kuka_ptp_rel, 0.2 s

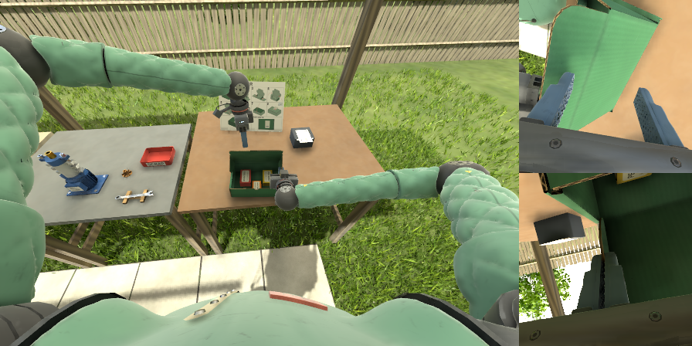R joints 63 42 -105 126 -17 -86 103, 674 -100 132, 94 0 -35, 1 100 1, 2. L joints 101 33 -112 105 104 -72 -15, 722 63 272, -14 -7 -99, 98 14 -15, 66. Torso joints 850. Base. Head 0 50. Camera 143 -1 754, 64 0 -77, 0 -100 0

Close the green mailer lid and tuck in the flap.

R: PTP_REL {A1 0.00, A2 -0.03, A3 -0.01, A4 0.08, A5 -0.04, A6 -0.13, A7 -0.04}
R: GRIP(2.2)
L: PTP_REL {A1 -1.03, A2 -3.12, A3 0.52, A4 -2.25, A5 2.11, A6 -3.17, A7 -4.41}
SET_base({forward -0.1, left 0.2, turn_left 0.06})
